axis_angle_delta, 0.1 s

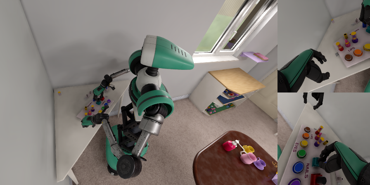R 324 -214 76, 1 1 -100, 81 59 1, 12, tips 15 32 124, 24 58 125, 6 60 125, -10 42 56, -22 42 50. L 375 73 122, 0 0 -100, -90 43 0, 38, tips 15 -21 125, 24 -73 126, 6 -73 126, -10 -40 66, -21 -39 60. Base. Camera 292 571 1019, -28 -66 -70, -96 16 23

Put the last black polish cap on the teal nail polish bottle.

right position: -0.1 0.1 0.0; rotation: 0.00 0.00 -1.00 19.0; gripper: 0.0; thumb: 0.2 1.1 -0.3; index: -0.1 -0.5 -0.2; middle: 0.0 -0.6 -0.2; ring: 0.0 0.0 0.0; little: 0.0 0.0 0.0
left position: 0.0 0.0 0.0; gripper: 3.8; thumb: 0.0 0.0 0.0; index: 0.0 0.0 0.0; middle: 0.0 0.0 0.0; ring: 0.0 0.0 0.0; little: 0.0 0.0 0.0
base: 0.0 0.0 0.0
